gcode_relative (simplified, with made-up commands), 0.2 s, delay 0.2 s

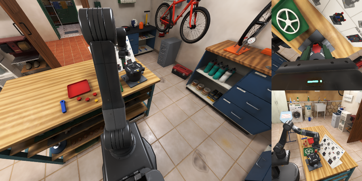R 593 -185 161, 0 0 -100, 90 -43 0, 42. Base. Camera -94 -29 586, 62 -24 -74, -36 -93 0

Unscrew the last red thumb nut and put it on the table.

G91 G1 X0.5 Y0.0 Z0.2 A-0.1 B-0.2 C-0.1 S0.5
